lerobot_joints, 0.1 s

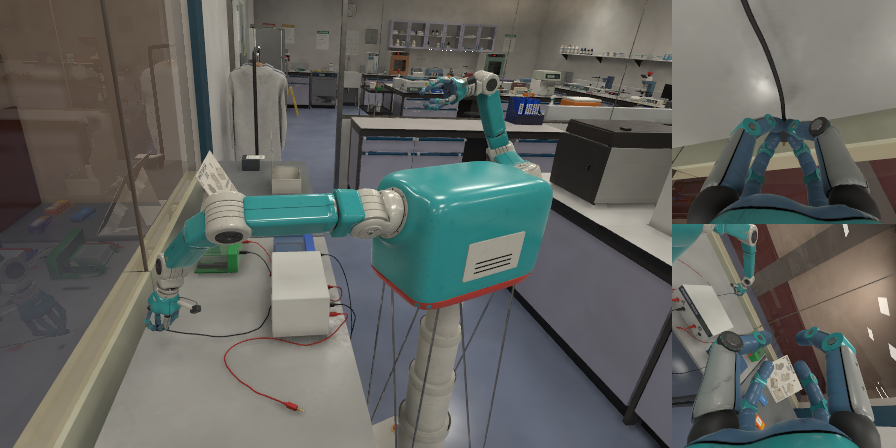R joints 71 52 0 115 114 -71 77, 338 -123 652, 13 97 -21, 95 -6 32, 39, tips 0 -27 123, 26 0 123, 0 26 123, -26 0 123. L joints 36 94 -84 75 99 -31 -1, 324 742 53, 19 23 -95, -97 -10 -22, 8, tips 0 7 121, 8 0 122, 0 -14 123, -14 0 123. Torso joints 563. Base. Camera -724 785 813, 79 -45 -41, -47 -88 5
{"right_j1.pos": 70.9, "right_j2.pos": 52.0, "right_j3.pos": -0.2, "right_j4.pos": 114.7, "right_j5.pos": 114.1, "right_j6.pos": -71.4, "right_j7.pos": 76.6, "right_grip.pos": 31, "right_thumb_x.pos": 0.0, "right_thumb_y.pos": -26.6, "right_thumb_z.pos": 122.9, "right_index_x.pos": 26.1, "right_index_y.pos": 0.0, "right_index_z.pos": 123.1, "right_middle_x.pos": 0.0, "right_middle_y.pos": 26.1, "right_middle_z.pos": 123.1, "right_ring_x.pos": -26.1, "right_ring_y.pos": 0.0, "right_ring_z.pos": 123.1, "left_j1.pos": 36.3, "left_j2.pos": 94.5, "left_j3.pos": -84.1, "left_j4.pos": 74.9, "left_j5.pos": 99.1, "left_j6.pos": -31.5, "left_j7.pos": -0.7, "left_grip.pos": 6, "left_thumb_x.pos": 0.0, "left_thumb_y.pos": 7.5, "left_thumb_z.pos": 121.0, "left_index_x.pos": 8.5, "left_index_y.pos": 0.0, "left_index_z.pos": 121.8, "left_middle_x.pos": 0.0, "left_middle_y.pos": -13.5, "left_middle_z.pos": 123.2, "left_ring_x.pos": -13.5, "left_ring_y.pos": 0.0, "left_ring_z.pos": 123.4, "t1.pos": 562.9, "forward.pos": 0.0, "left.pos": 0.0, "turn_left.pos": 0.0}

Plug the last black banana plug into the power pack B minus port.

{"right_j1.pos": 70.9, "right_j2.pos": 52.0, "right_j3.pos": -0.1, "right_j4.pos": 114.7, "right_j5.pos": 114.1, "right_j6.pos": -71.5, "right_j7.pos": 76.6, "right_grip.pos": 32, "right_thumb_x.pos": 0.0, "right_thumb_y.pos": -26.8, "right_thumb_z.pos": 122.9, "right_index_x.pos": 26.8, "right_index_y.pos": 0.0, "right_index_z.pos": 123.3, "right_middle_x.pos": 0.0, "right_middle_y.pos": 26.8, "right_middle_z.pos": 123.3, "right_ring_x.pos": -26.9, "right_ring_y.pos": 0.0, "right_ring_z.pos": 123.3, "left_j1.pos": 37.5, "left_j2.pos": 94.8, "left_j3.pos": -84.1, "left_j4.pos": 76.3, "left_j5.pos": 97.1, "left_j6.pos": -32.6, "left_j7.pos": 1.6, "left_grip.pos": 0, "left_thumb_x.pos": 0.0, "left_thumb_y.pos": -4.8, "left_thumb_z.pos": 113.4, "left_index_x.pos": -12.6, "left_index_y.pos": 0.0, "left_index_z.pos": 107.3, "left_middle_x.pos": 0.0, "left_middle_y.pos": 11.3, "left_middle_z.pos": 107.7, "left_ring_x.pos": 12.5, "left_ring_y.pos": 0.0, "left_ring_z.pos": 106.3, "t1.pos": 562.9, "forward.pos": 0.0, "left.pos": 0.0, "turn_left.pos": 0.0}
